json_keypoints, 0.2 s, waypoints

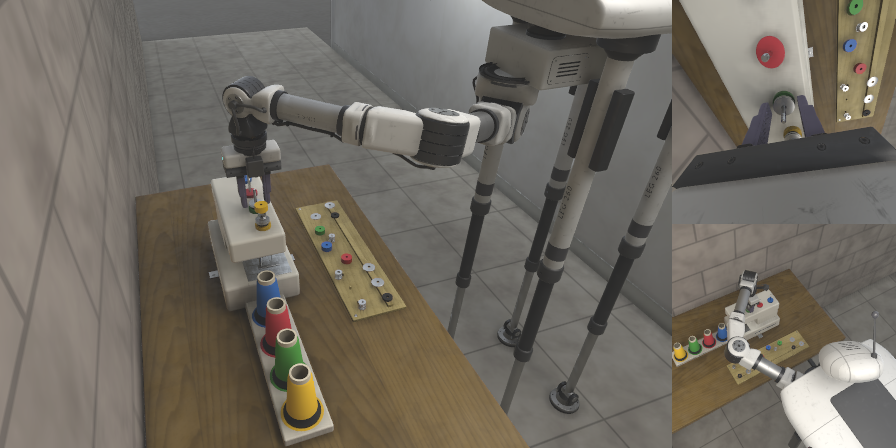R 814 -18 209, 1 0 -100, -100 1 -1, 37. Base. Camera 949 869 775, -27 -77 -58, -94 33 0
{"arm": {"points": [812.6, -17.7, 329.3, 842.1, -17.9, 209.6, 784.9, -17.6, 209.1]}, "base": [0.0, 0.0, 0.000]}

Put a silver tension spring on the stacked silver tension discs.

{"arm": {"points": [812.0, -16.9, 352.3, 841.3, -17.1, 232.5, 784.0, -17.3, 232.2]}, "base": [0.3, 0.2, 0.000]}
